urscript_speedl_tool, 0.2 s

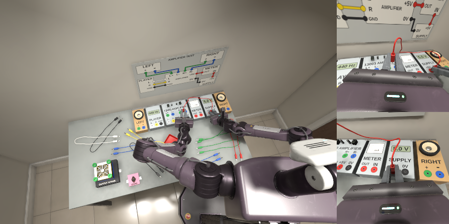R 308 1193 602, -32 58 75, 92 0 39, 11. L 103 1104 564, 2 25 97, 100 0 -2, 11. Base. Camera 2067, 0 89 45, 100 0 0

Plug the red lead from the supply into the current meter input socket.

speedl(in_tool([-0.032, 0.001, 0.018, 0.00, 0.00, 0.00]), a=5) # right
rq_move(255) # right
speedl(in_tool([0.000, 0.002, 0.001, 0.00, 0.00, 0.00]), a=5) # left
rq_move(255) # left
set_base([0.000, 0.000, 0.00])
